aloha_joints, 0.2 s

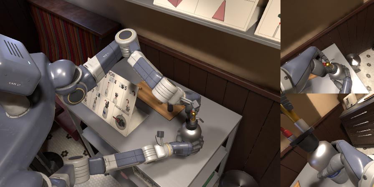R joints -85 43 85 56 -29 8 61, 550 203 973, 50 81 -30, 85 -52 1, 90, tips 16 -10 123, 22 95 125, 5 95 126, -11 95 122, -27 90 109. L joints 38 98 -93 99 59 -89 110, 549 185 1154, 12 -10 -99, -72 -70 -1, 4, tips 15 -33 124, 16 -59 125, 7 -45 62, -10 -43 56, -22 -42 51. Torso joints 714. Base. Camera 401 -404 1902, -7 70 -71, 99 -2 -11
[0.661, 1.717, -1.620, 1.732, 1.031, -1.551, 1.918, 0.05, 0.015, -0.033, 0.124, 0.016, -0.059, 0.125, 0.007, -0.045, 0.062, -0.010, -0.043, 0.056, -0.022, -0.042, 0.051, -1.487, 0.755, 1.492, 0.985, -0.507, 0.140, 1.072, 0.94, 0.016, -0.010, 0.123, 0.022, 0.095, 0.125, 0.005, 0.095, 0.126, -0.011, 0.095, 0.122, -0.027, 0.090, 0.109, 0.714, 0.000, 0.000, 0.000]

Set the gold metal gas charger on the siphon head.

[0.662, 1.709, -1.627, 1.731, 1.022, -1.546, 1.920, 0.00, 0.016, -0.047, 0.120, 0.018, -0.044, 0.120, 0.007, -0.044, 0.063, -0.010, -0.043, 0.056, -0.022, -0.042, 0.051, -1.481, 0.750, 1.491, 0.968, -0.505, 0.138, 1.075, 0.78, 0.012, 0.034, 0.125, 0.021, 0.070, 0.125, 0.005, 0.074, 0.124, -0.011, 0.087, 0.123, -0.026, 0.088, 0.110, 0.714, 0.000, 0.000, 0.000]
